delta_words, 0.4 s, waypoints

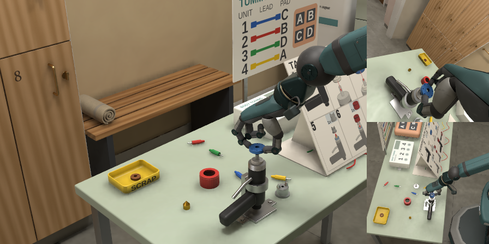R 130 549 961, 0 100 0, -81 0 59, 17, tips 17 25 106, 17 68 108, 6 45 63. Camera 704, -2 44 90, 100 5 0

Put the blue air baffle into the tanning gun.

R right 1 down 15 close 15t500502499i501496498m500500501
